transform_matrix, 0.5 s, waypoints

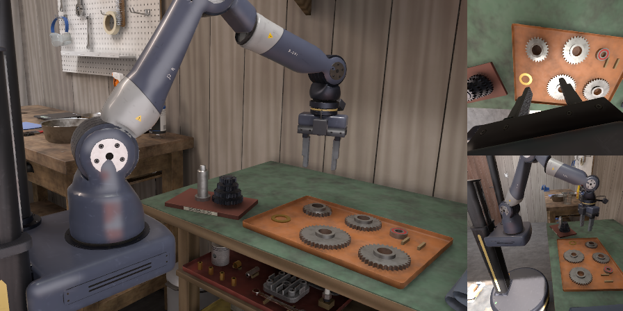R 535 -183 156, -1 0 -100, 41 -91 0, 57. Base. Camera -332 -749 422, 69 68 -24, 71 -71 2
matrix: 0.910 0.414 -0.011 0.535 0.414 -0.910 0.000 -0.183 -0.010 -0.005 -1.000 0.156; gripper: 0.057
base: 0.000 0.000 0.000

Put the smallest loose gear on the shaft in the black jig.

matrix: 0.862 0.506 -0.001 0.588 0.506 -0.862 0.000 -0.150 -0.001 -0.001 -1.000 0.076
base: 0.000 0.000 0.001
